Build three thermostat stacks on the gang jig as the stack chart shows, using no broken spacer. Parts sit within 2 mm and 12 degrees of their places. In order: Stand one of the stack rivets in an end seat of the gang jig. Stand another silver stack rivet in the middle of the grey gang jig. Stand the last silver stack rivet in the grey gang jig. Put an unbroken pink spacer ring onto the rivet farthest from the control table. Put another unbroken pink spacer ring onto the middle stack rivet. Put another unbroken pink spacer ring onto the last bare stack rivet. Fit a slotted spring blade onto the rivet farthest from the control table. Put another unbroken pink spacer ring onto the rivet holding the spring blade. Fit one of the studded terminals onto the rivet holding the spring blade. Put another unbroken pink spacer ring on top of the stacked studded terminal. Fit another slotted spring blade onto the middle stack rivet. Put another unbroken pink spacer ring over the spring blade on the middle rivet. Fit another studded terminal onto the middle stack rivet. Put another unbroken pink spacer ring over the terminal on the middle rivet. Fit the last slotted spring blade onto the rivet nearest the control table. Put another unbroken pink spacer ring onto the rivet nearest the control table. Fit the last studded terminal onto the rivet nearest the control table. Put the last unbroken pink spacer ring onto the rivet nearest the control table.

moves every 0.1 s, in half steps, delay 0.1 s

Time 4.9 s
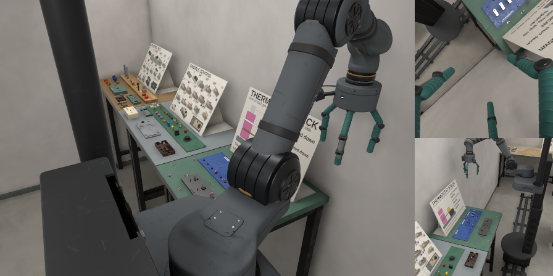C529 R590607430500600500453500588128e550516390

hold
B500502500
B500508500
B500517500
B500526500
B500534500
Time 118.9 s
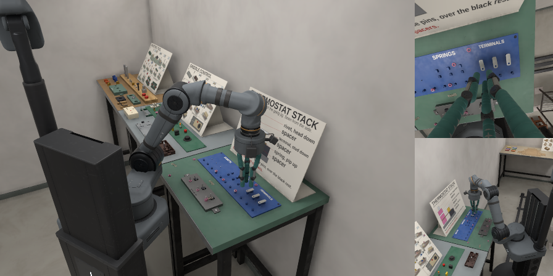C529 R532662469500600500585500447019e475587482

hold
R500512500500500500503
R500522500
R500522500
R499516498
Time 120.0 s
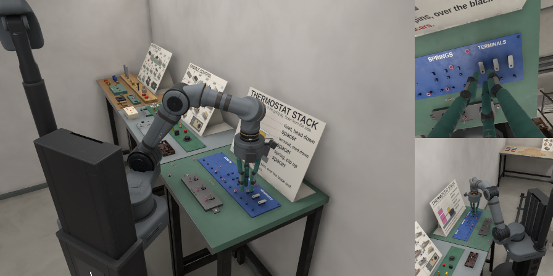C529 R532667469500600500585500447022e475588482

R499524503
R500516500
hold
hold
hold
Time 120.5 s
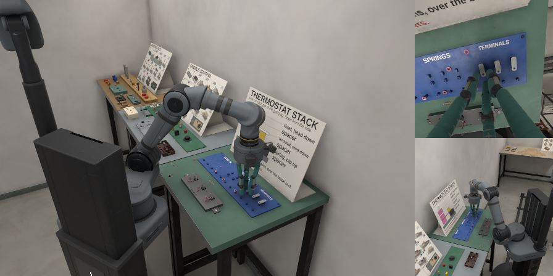C529 R532671470500600500585500448022e475589482

R500500500500498500478
hold
hold
hold
hold
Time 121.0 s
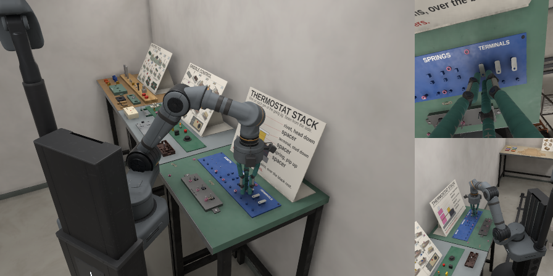C529 R532671470500600500586500448015e475589482

hold
hold
hold
hold
hold
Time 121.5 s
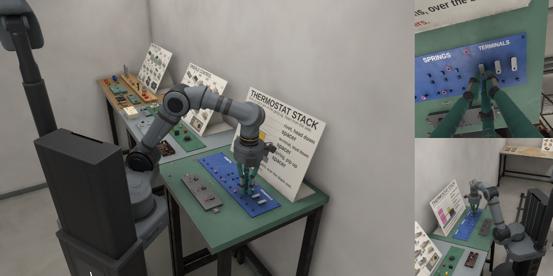C529 R532671470500600500586500448014e475589482

R496482500
R488466497499500503500
R461462488497500508500
R432470480494500514500
R414482475491500518500
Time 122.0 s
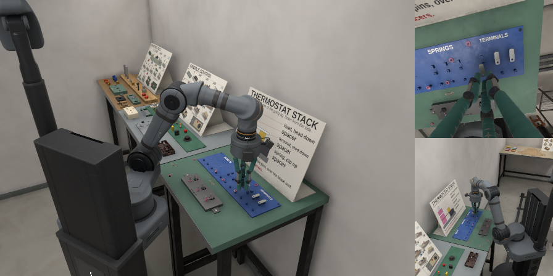C529 R528666469498600499586501448014e473587482

R409492473489500519500
R409500473490500520500
R412502474492500520500
R422504478491500518500
R438508481492500515500
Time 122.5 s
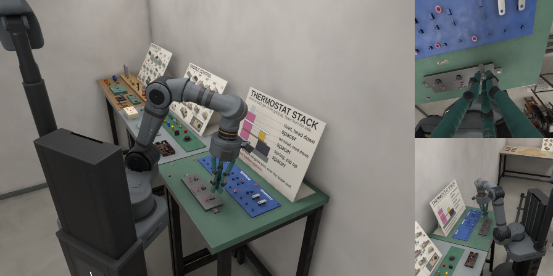C529 R505663462483598491585510448014e462583484

R456516488
R477518493498500505500
R490512498
hold
hold
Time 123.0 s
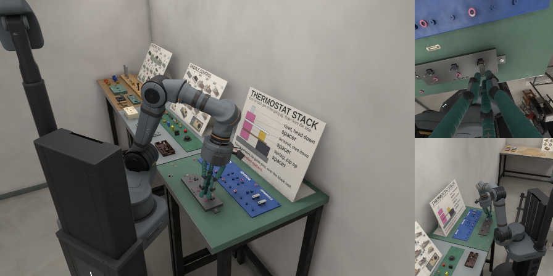C529 R495666459476596488584514448014e458582484

hold
R500502500
R500506500
R499506498e498506496
R496502497e496506495
R495500498
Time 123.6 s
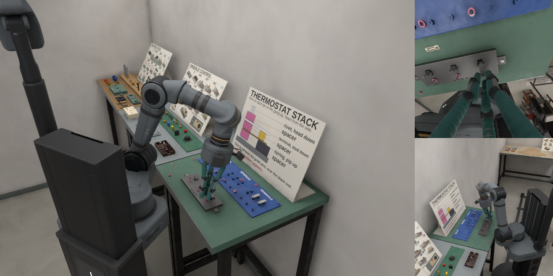C529 R495667459476596488584514448014e458583484

R496502497
R497502499501500497500
R497502499502500495500
R500502500505500491500
R500502500505500488500
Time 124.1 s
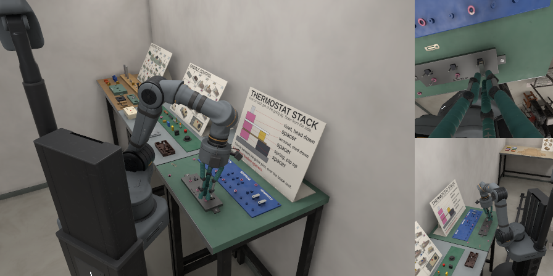C529 R495668458480597489585512448014e456582483

R500504500507500488500
R500504500508500485500
hold
hold
hold
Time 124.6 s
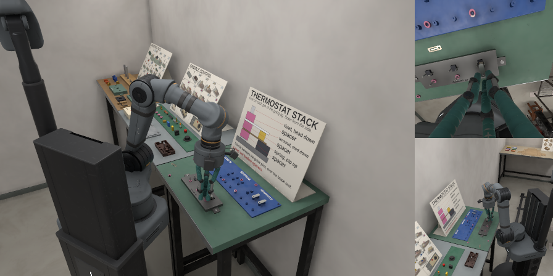C529 R495668458489599494585506448014e449581483

hold
R498502501504500494500
R498502501507500488500
R497504499508500485500
R499504498506500486500e479492508
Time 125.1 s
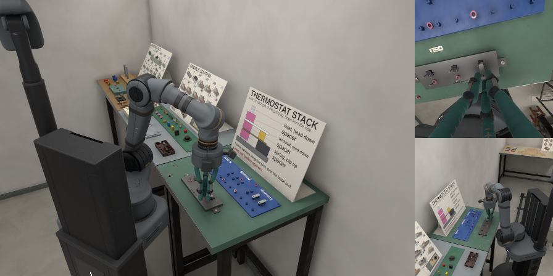C529 R495669458495600498586503449014e447580483

R499504498505500491500
R500504500
hold
R500502500
hold
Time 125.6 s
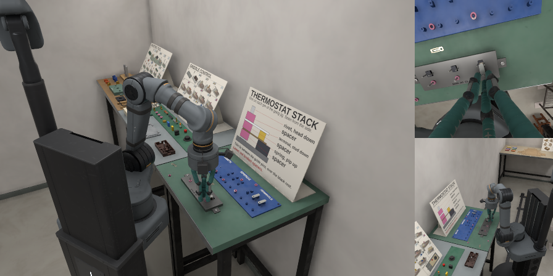C529 R494670458500600501586500448014e444579484

hold
R500502500500500500510
R500502500500500500505
hold
hold
R501492502
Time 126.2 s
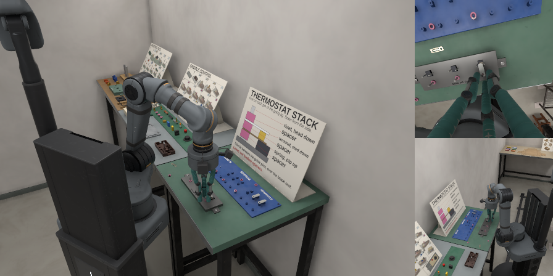C529 R494670458500600501586500449019e444579484

R504476503
R519470515
R544478536
R564490553
R568498558
